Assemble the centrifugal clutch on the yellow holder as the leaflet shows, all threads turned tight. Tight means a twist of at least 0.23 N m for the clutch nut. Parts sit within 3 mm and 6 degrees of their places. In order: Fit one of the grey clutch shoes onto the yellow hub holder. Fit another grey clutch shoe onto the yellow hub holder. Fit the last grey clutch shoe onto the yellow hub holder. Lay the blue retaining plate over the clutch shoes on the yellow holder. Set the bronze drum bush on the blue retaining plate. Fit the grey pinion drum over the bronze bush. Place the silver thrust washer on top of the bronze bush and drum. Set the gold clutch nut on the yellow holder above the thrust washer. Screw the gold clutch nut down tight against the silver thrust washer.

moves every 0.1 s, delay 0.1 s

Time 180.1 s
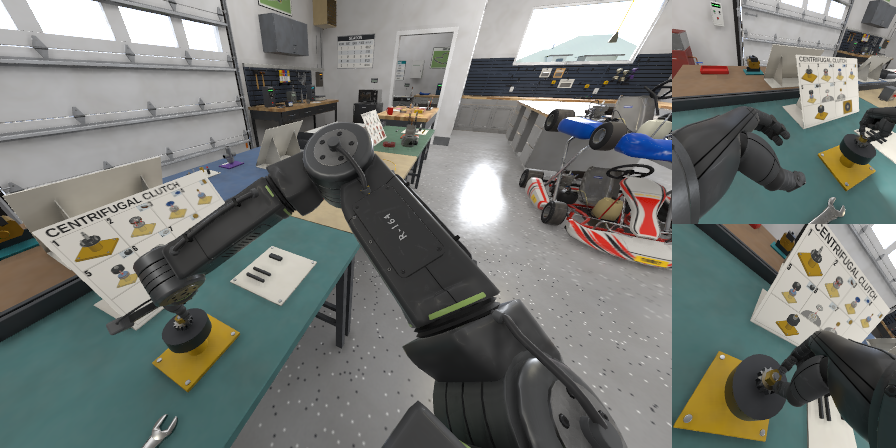C533 R419603322500600500433500574000t514533602i514544603m506538553r492536547l482535543e500525325 L393584260541567562583500444046t513490605i520432605m505431606r492467555l482467550e398553144

R496498494500516500500t502524488i504479488e488505495
hold
hold
Rt505515492i504480488
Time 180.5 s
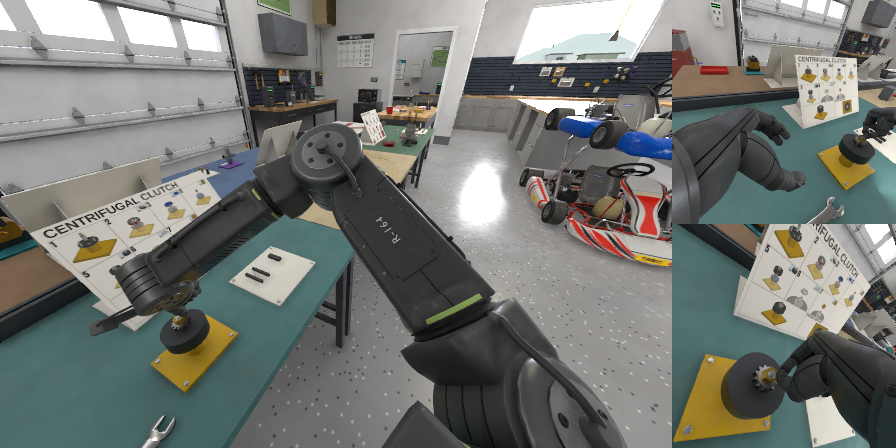C533 R419603323500600500444500583000t510542599i515542602m506538553r492536547l482535543e498526324 L393584260541567562583500444046t513490605i520432605m505431606r492467555l482467550e398553144

Rt506514493
hold
Ri504479488
hold
hold
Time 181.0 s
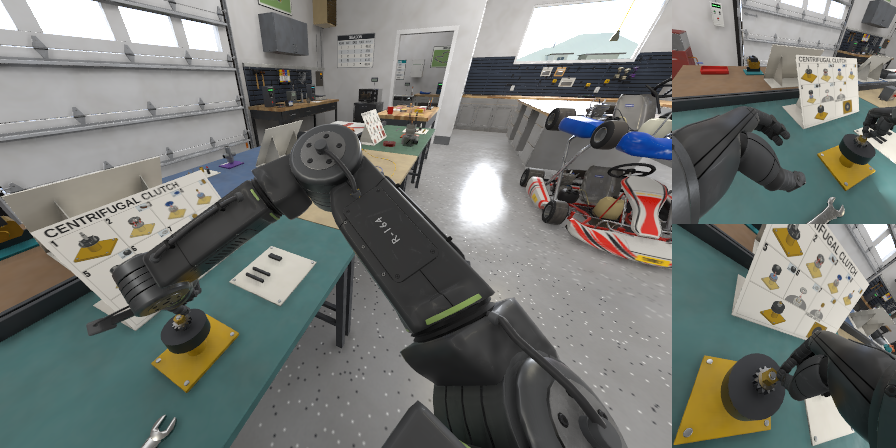C533 R419603323500600500445500583000t508543599i515542603m506538553r492536547l482535543e497526324 L393583260541567562583500444046t513490605i520432605m505431606r492467555l482467550e398553144

hold
Rt506504498i503488494m500500502r500500501l500500501
Rt504488503i500504501m500499504r500499505l501499505
Rt502477504i499516503m500498507l500499504
Rt503479504i500517503m500499507r500499506l500499505
Rt505482503i500514501r500499504
